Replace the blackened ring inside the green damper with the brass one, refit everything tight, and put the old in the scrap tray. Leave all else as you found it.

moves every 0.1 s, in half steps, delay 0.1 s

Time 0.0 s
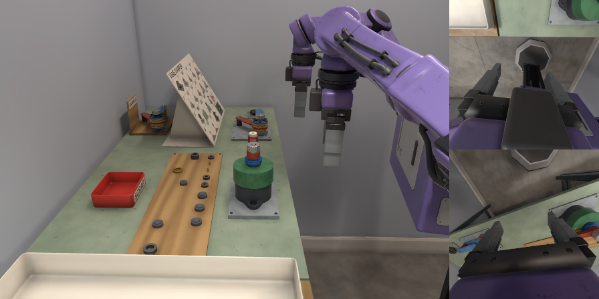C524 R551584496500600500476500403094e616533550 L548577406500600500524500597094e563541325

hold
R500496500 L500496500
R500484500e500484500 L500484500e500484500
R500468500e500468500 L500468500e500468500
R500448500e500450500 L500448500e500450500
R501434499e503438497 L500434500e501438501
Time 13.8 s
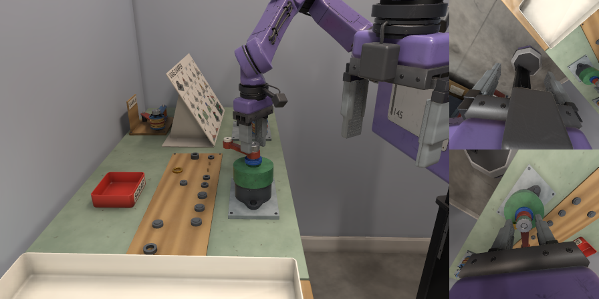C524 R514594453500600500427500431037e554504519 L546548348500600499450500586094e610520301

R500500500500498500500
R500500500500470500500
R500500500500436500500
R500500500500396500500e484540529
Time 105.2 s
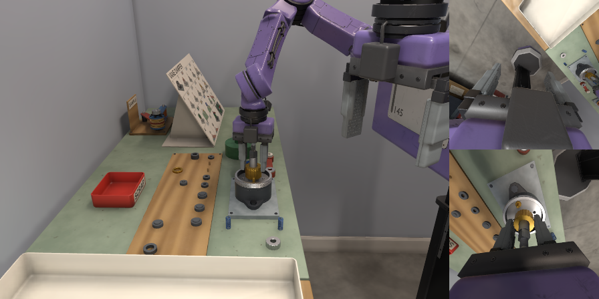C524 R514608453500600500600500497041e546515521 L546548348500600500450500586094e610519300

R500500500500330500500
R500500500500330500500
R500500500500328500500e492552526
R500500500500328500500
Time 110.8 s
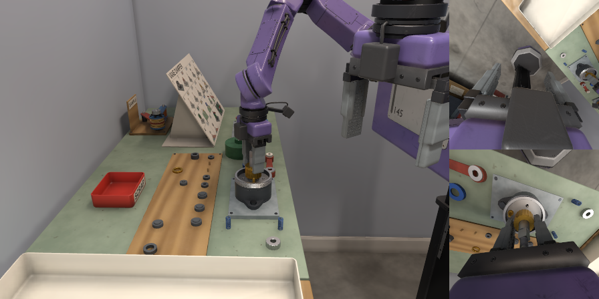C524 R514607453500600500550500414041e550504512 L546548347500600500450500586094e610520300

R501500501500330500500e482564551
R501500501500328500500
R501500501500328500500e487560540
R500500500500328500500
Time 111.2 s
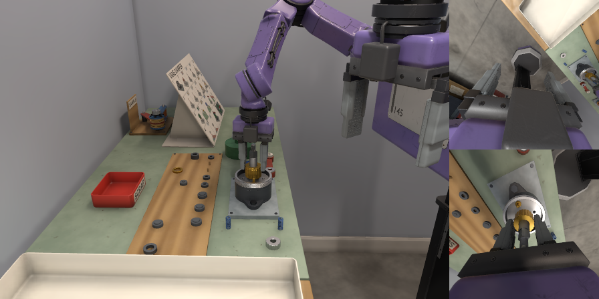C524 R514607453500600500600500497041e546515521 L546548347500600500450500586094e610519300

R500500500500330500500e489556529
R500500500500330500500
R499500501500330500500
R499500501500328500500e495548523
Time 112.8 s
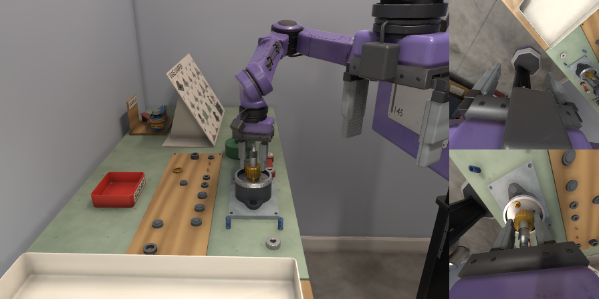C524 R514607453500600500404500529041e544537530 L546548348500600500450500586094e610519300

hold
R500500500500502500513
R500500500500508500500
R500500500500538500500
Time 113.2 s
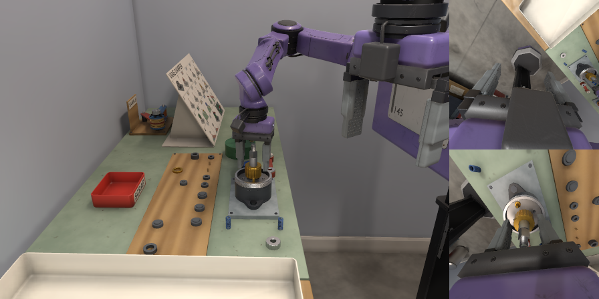C524 R514607453500600500404500530054e544537530 L546548348500600499450500586094e610519300

R500500500500574500500
R500500500500616500500e501478496
R500498500500644500500
R500498500500660500500
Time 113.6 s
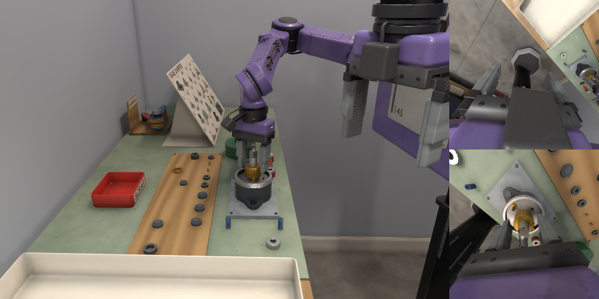C524 R514607453500600500422500563054e544535530 L546548348500600499450500586094e610519300

R500500500500666500500e503462489
R501500499500670500500
R500500500500672500500e504462487
R501500501500672500500
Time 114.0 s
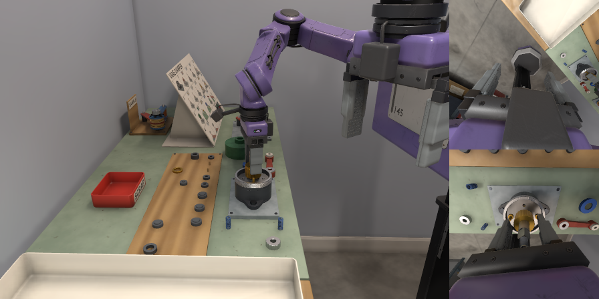C524 R514607453500600500509500600054e545528527 L546548348500600499450500586094e610519300

R501500501500672500500e505458483
R501500501500670500500
R500498500500670500500e506454476
R500498500500670500500
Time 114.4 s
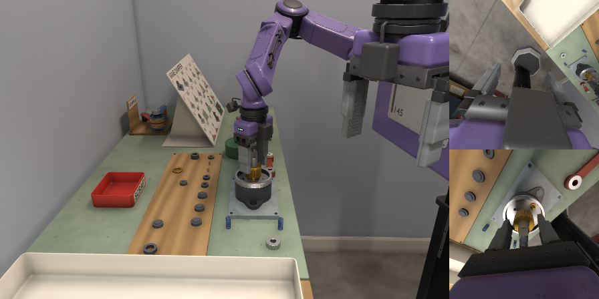C524 R514607453500600500584500555054e546521525 L546548348500600499450500586094e610519300

R500498500500672500500e509450470
R500500500500672500500
R500500500500672500500
R500500500499670499500e514444456
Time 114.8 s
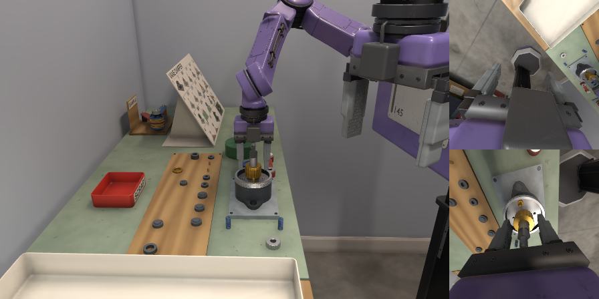C524 R514607453500600500595500469054e547513519 L546548348500600499450500586094e610519300

R500500500499670499500
R499498501500670500500e519446451
R499498501501672499500
R499498501500672500500
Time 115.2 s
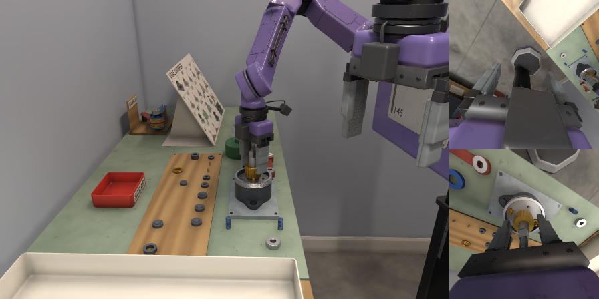C524 R514607453500600500535500406054e550504512 L546548348500600499450500586094e610519300

R500500500500668500500e526444431
R500500500500656500500
R500500500500638500500
R499500501500596500500
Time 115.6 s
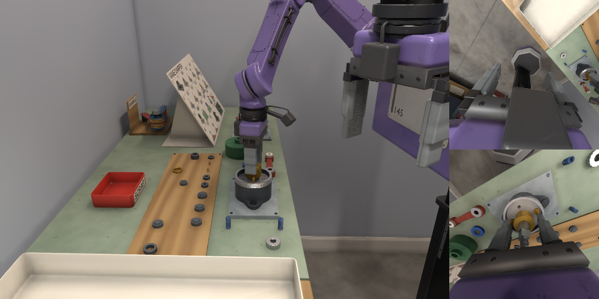C524 R514607453500600500461500408054e553497504 L546548347500600499450500586094e610519300

R499500501500554500478
hold
R500500500500498500500e499504507
R500500500500464500500e491512524
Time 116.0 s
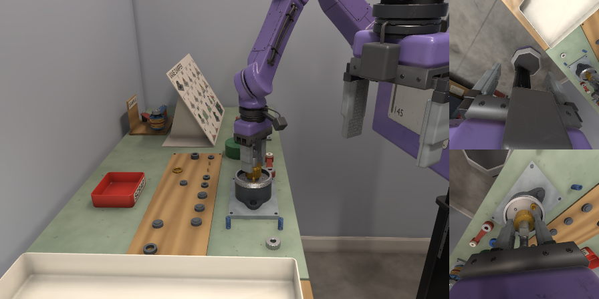C524 R514607453500600500434500425041e555494498 L546548347500600499450500586094e610519300

R500500500500426500500
R500500500500384500500
R500500500500356500500e474546569
R500498500500340500500
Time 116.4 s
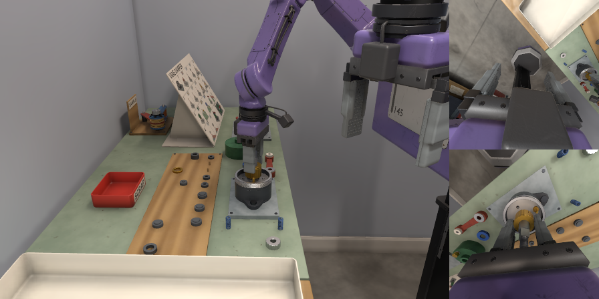C524 R514607453500600500466500406041e553496502 L546548348500600500450500586094e610519300

R500498500500332500500e474562574
R500498500500330500500
R500498500500330500500e479564563
R500498500500330500500
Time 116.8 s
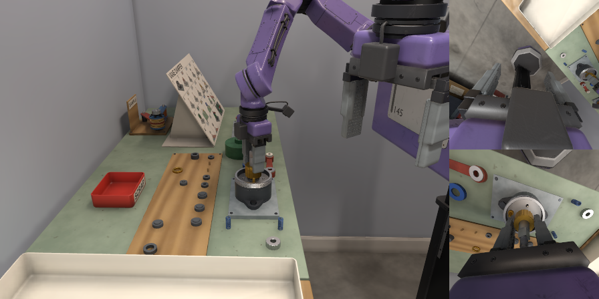C524 R514607453500600500560500420041e549507515 L546548348500600500450500586094e610519300

R500498500499330499500
R500498500499330499500e487560543
R500498500499328499500
R500500500500328500500
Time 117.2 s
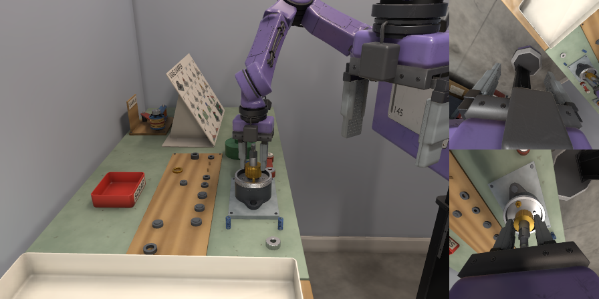C524 R514607453500600500600500496041e546516521 L546548348500600500450500586094e610519300

R500500500500328500500e491556533
R500500500500330500500
R500500500499330499500
R500500500499330499500e495548523
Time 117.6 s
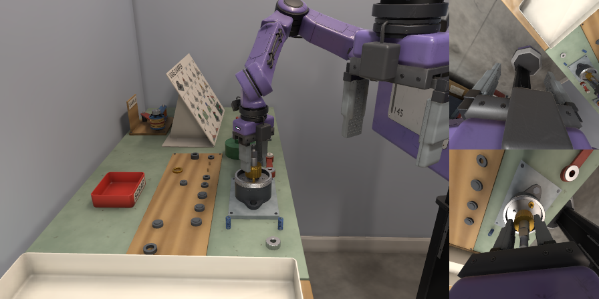C524 R514607453500600500573500568041e545522525 L546548348500600500450500586094e610519300

R500500500499328499500
R500500500500328500500
R500498500500328500500e496540513
R501500501500330500500
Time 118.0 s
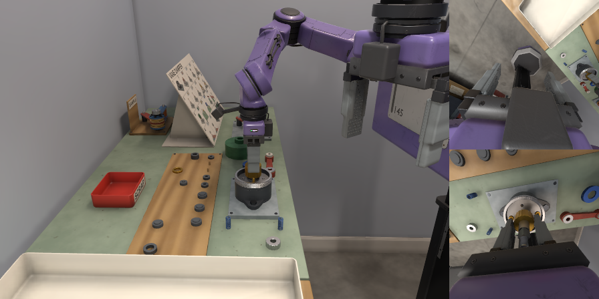C524 R514607453500600500481500598041e545530528 L546548348500600499450500586094e610519300

R501498501500332500500e499542516
R501500501500344500500
R500498500500362500500
R500500500500404500500
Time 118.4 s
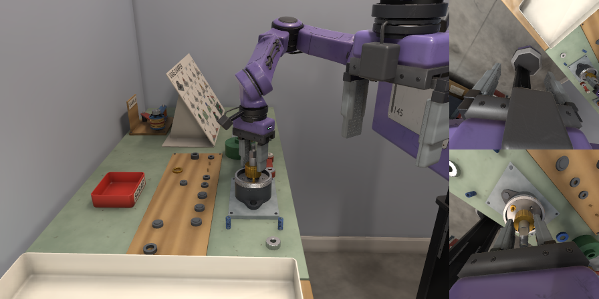C524 R514607453500600500419500559041e544534529 L546548348500600500450500586094e610519300

R500498500500444500500
R500494500
R500490500
R500488500
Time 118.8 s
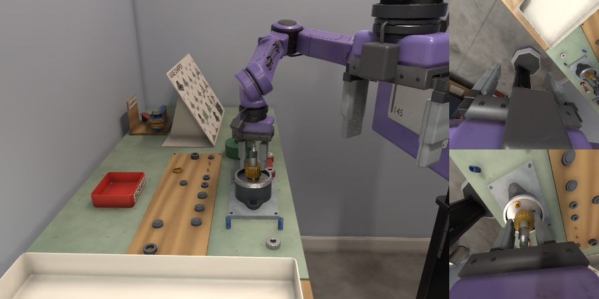C524 R514606453500600500404500529041e544536530 L546548348500600500450500586094e610519300

hold
hold
hold
hold
R500482500
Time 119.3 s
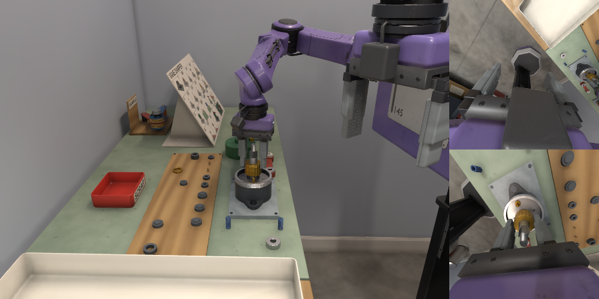C524 R514605453500600500404500529041e544536530 L546548348500600499450500586094e610519300

R500460500e504490504
R500420500
R501386501
R501364501
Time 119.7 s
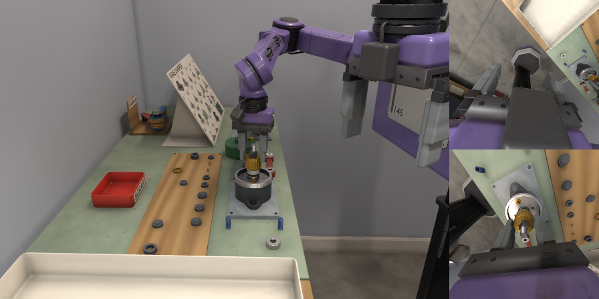C524 R514597453500600500404500529041e545533531 L546548348500600499450500586094e610519300

R500364506500502500500
R493400521500512500500
R484450546500524500500
R474518580499542499500e534524551
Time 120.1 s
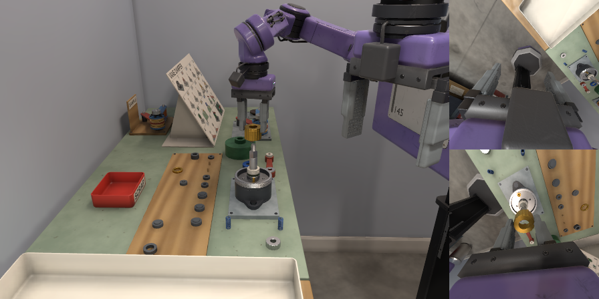C524 R513580455499600500406499534041e549525532 L546548347500600500450500586094e610519300

R465570607499556499500
R459610624500564500500
R458632628501566499500
R463648617503560500500
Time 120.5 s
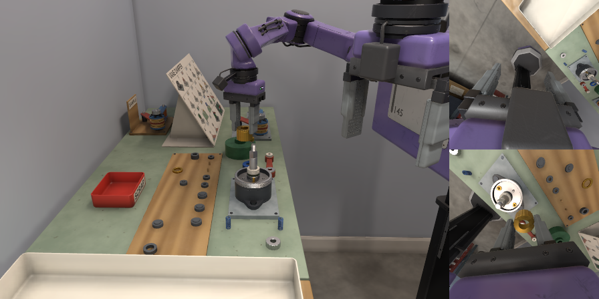C524 R509590470500600499418501557041e554530539 L546548348500600500450500586094e610519300

R470656598501552501500
R479650568501536501500
R488636541e500546506
R493604519e494540500
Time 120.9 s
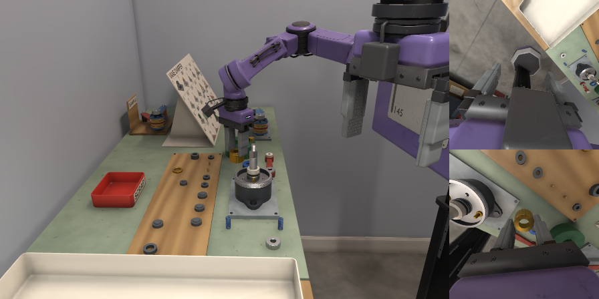C524 R504615485501600500436500577041e558541546 L546548348500600500450500586094e610519300

R499574504e491528495
R500542500
R501522499
hold
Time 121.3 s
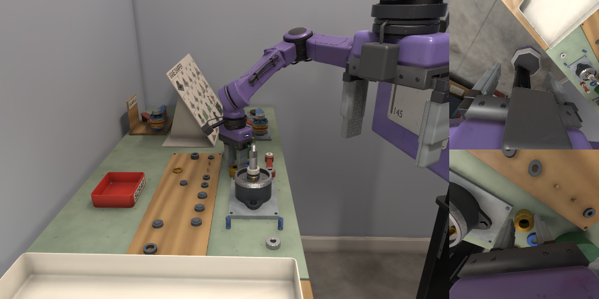C524 R504624486500600500437500578041e557544545 L546548347500600500450500586094e610520301

hold
hold
R500508500500502500513
hold
R500508500
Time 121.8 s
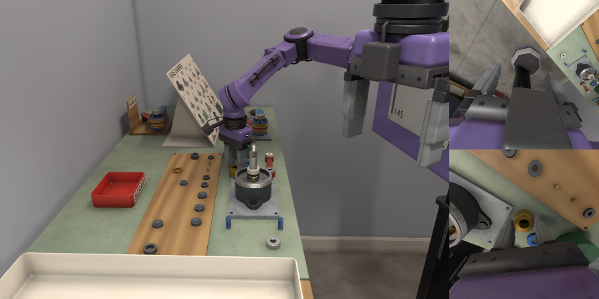C524 R504625486500600500437500578054e557544545 L546548347500600500450500586094e610520301

R500502500500500500500
R503498500
R503486500
R500468500
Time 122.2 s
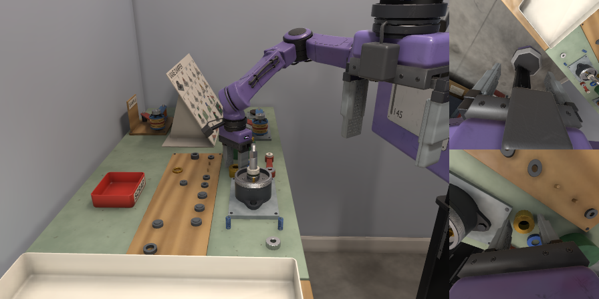C524 R504625486500600500437500578054e557544545 L546548348500600499450500586094e610520301

R499434499
R500400494500498500500
R508372477500494500500
R516356457500490500491e498456493
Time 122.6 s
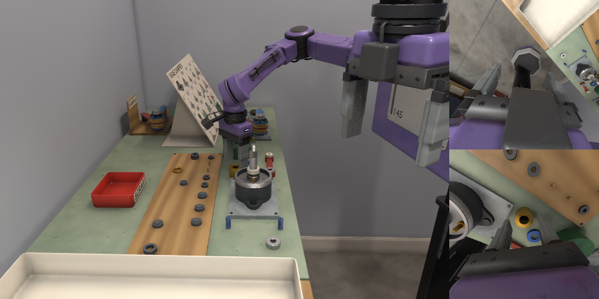C524 R504618486500600500437500578054e559542546 L546548348500600499450500586094e610520301

R525354427500482500500
R531364403501476499500
R539388380501470499500
R543416370501468499500
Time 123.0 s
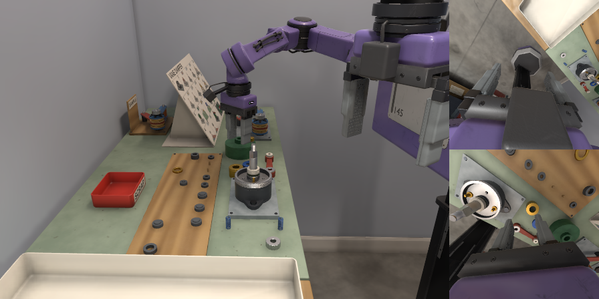C524 R506596477499600500432500573045e557534544 L546548348500600499450501586094e610519300

R542462377500470500500
R537508397500476500500e453486439
R526562429499482499500e459520456
R514600459e467542474
